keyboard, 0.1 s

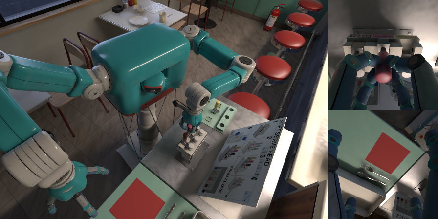R -199 500 116, 0 100 0, 75 0 66, 126, tips 0 -73 123, 72 0 123, 0 72 123, -72 0 123. L 142 658 417, 2 100 -1, -15 1 99, 14, tips 0 13 122, 13 0 121, 0 -15 123, -15 0 122. Base. Camera 1699, 3 79 62, 100 -4 0

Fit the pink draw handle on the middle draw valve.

L> d2 s2 x14
